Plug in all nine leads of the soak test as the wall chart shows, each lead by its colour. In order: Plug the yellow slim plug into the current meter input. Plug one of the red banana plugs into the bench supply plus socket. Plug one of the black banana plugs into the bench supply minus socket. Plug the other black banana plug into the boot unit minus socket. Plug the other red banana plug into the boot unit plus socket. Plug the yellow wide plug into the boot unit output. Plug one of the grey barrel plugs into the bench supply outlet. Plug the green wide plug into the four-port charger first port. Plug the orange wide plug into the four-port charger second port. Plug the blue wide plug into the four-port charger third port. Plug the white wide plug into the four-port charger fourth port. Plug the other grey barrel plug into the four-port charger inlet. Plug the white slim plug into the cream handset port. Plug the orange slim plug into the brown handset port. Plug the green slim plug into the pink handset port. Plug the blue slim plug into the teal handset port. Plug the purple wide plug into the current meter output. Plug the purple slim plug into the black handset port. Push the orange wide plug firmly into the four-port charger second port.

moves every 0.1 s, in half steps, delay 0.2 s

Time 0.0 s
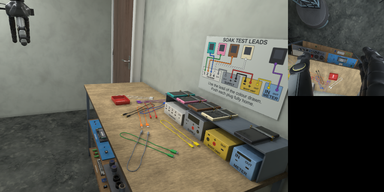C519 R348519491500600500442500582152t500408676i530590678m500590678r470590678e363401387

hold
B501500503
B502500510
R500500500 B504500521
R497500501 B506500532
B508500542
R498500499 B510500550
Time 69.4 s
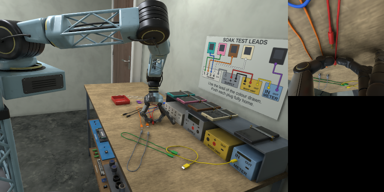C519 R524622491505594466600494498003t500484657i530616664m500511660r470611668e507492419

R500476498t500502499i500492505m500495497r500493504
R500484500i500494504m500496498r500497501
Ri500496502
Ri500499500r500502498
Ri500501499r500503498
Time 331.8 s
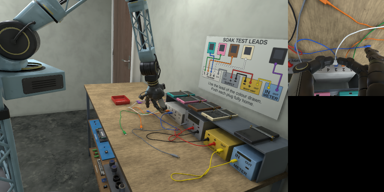C519 R535608497528593523455492589008t500482659i530595676m500513661r470605672e476437461

R541524519
R529516514
R518508505
hold
hold
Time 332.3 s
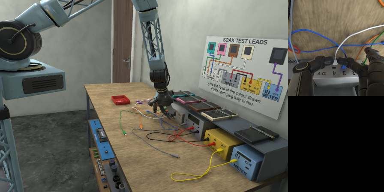C519 R545615498528593523454492589008t500482659i530595676m500513661r470605672e484445456

hold
hold
hold
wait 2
R502502500498500502500
R502502500498498504500
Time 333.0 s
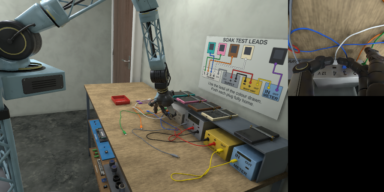C519 R545615498528593523454492589008t500482659i530595676m500513661r470605672e484445456

R502502498
R500500498500500502500
R500500502
Ri500499500m500480488
hold
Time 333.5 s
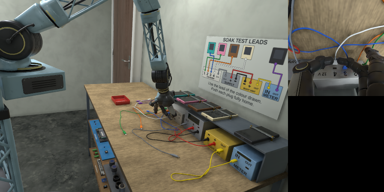C519 R545615498526594522454492588008t500482659i530595676m500513661r470605672e486446452

hold
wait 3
R504496500
R510494503
R512492503
R510494503
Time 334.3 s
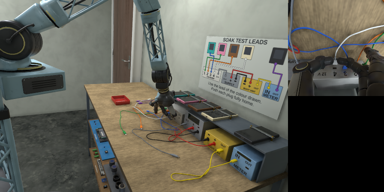C519 R545615498526594523454492588008t500482659i530594676m500513661r470605672e486446451

R510498505
R509502507
R509506507
R510506505
R508504503
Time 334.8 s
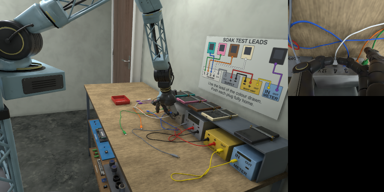C519 R548614500526594522454492588008t500482659i530594676m500513661r470605672e488448448

R508502503
R508502503
hold
hold
R504498500498500502500
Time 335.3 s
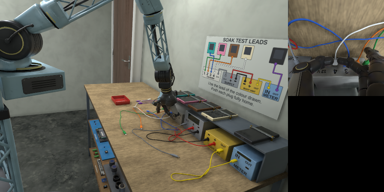C519 R549615500526594522454492588008t500482658i530594676m500513661r470605672e489449449

R504496500496500506500e513510459
R506498500498500506500e518514453
R508498501500500504500e513512465
R510498503500500502500e508510481
R512500503
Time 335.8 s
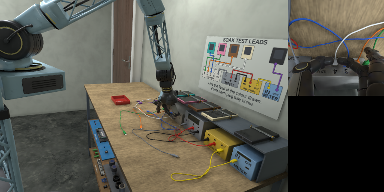C519 R549615500523595521454492589008t500482658i530594676m500513661r470605672e491450442

hold
hold
hold
hold
Rt500507497m500489494
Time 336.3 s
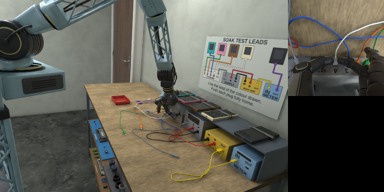C519 R550615500522595520454492588008t500482658i530594676m500513661r470605672e491451441

R504500500t500499500m500499500r500501500
R502500500m500501500
R498500500
R490502497504500502500t500498500m500502500r500499501
R486502497508500503500t500498500r500498502
R489506493510500503500t500495500i500502499m500505500r500500501
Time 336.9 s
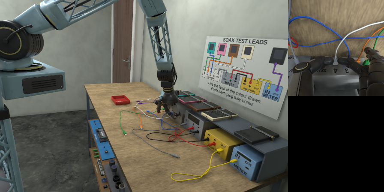C519 R550615500522595521454492588009t500482658i530594676m500514661r470606671e491451440

R492508497510500503500t500497500i500515492m500504499r500509494
R496508500t500499500i500517491r500513491
Rt500501500i500516490r500514489
Ri500515489r500510491
Ri500513490r500508493
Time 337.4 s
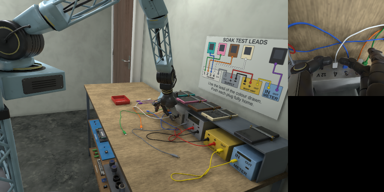C519 R548616499520594527454485587017t500478658i530609669m500519661r470614666e493453434

R500500498
Ri500505496
Rr500501499
Rm500499500
hold
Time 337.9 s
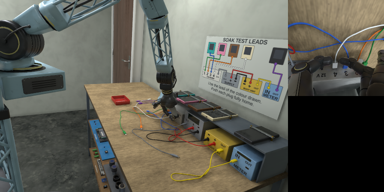C519 R547616499520594527454485587017t500479658i530624657m500519661r470624657e493453434

hold
R500502500t500504500m500496500
R500504500t500505500m500495500
R502504500t500505500m500494500
Rt500504500m500494500
Rt500504500m500494500
R500500502t500504500m500494500
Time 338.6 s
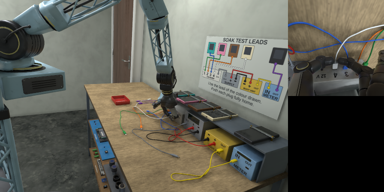C519 R548617499520594527454485587005t500484658i530624657m500512661r470624657e493454434

R500498504498500504500t500504499m500494499
R502494504497500508500t500501499m500497498
R506494502t500504497i500497503m500493496r500496503
R508496505i500493506r500494505
R507498509500498500500r500494505
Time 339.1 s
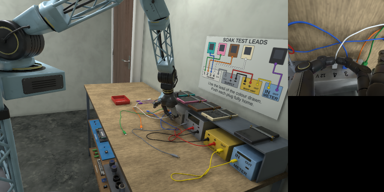C519 R548616500517595526455485588000t500486658i530624658m500509661r470623658e495456429

R509500507r500495504
R514500505i500496503m500493496r500494504
R513498507t500504498i500494504m500492496r500493505
R511498507i500494504r500494504
R511500507t500505497i500493504m500491495r500495504
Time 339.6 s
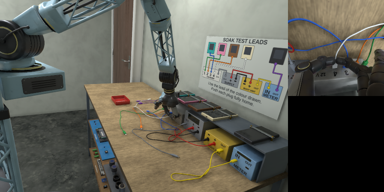C519 R549616500517595526454485587000t500486658i530615665m500508660r470614665e495457428

Ri500493505m500490495r500494504
Rt500506497i500492505m500490494r500493504
Ri500493504m500489494r500493504
Rt500507497m500488494r500493504
Ri500494503m500488493r500494503
